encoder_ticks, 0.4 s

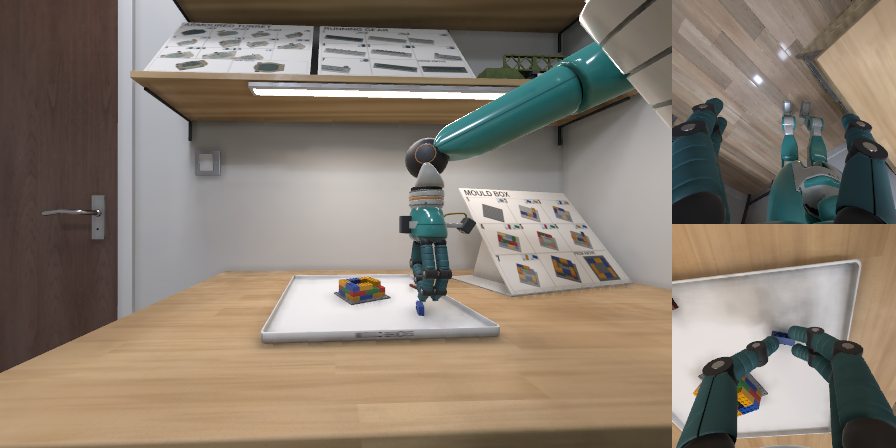R joints 88 128 -79 127 105 -67 -115, 322 -462 44, 0 1 -100, -70 71 1, 11, tips 0 -14 143, 12 13 145, -12 16 146. L joints 138 69 -84 103 -63 95 -26, 470 156 219, 0 0 -100, 0 -100 0, 126, tips 0 75 145, 12 -74 147, -12 -74 147. Torso joints 385. Base. Head -46 0. Camera 158 -65 162, 70 -72 0, -72 -70 0
3052,3504,1154,3495,3241,1287,742,11,0,-14,143,12,13,145,-12,16,146,3614,2838,1087,3224,1327,3129,1754,126,0,75,145,12,-74,147,-12,-74,147,385,0,0,2048,1526,2047

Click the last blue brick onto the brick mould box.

3052,3497,1159,3493,3241,1277,747,21,0,-19,145,12,19,146,-12,19,147,3614,2838,1087,3224,1327,3129,1754,126,0,75,145,12,-74,147,-12,-74,147,385,0,0,2048,1528,2047
